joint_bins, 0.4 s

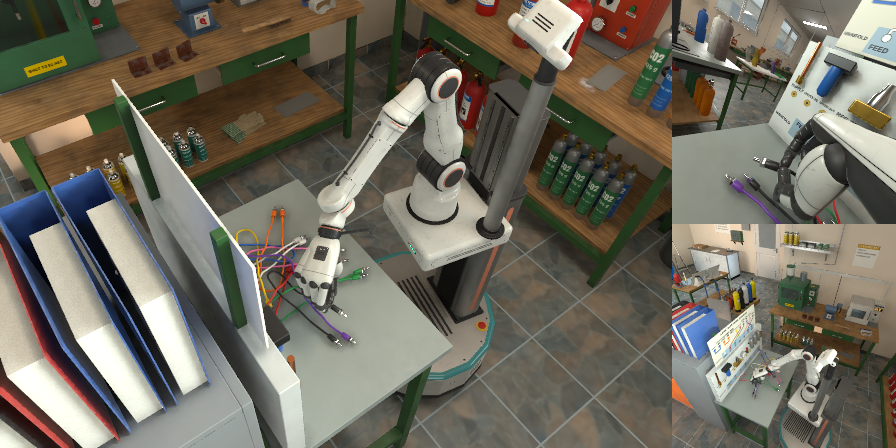R joints -8 8 134 -70 -41 71, 528 233 118, 8 31 -95, 71 65 28, 0, tips 23 56 155, 26 76 155, 10 64 89, -14 61 79, -31 59 72. Torso joints 540. Base. Camera 831 953 1409, -26 -58 -77, -92 39 1

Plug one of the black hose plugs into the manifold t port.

124 112 130 118 130 88 0 128 128 128 128 128 128 128 128 128 128 128 128 128 128 128 128 128 128 128
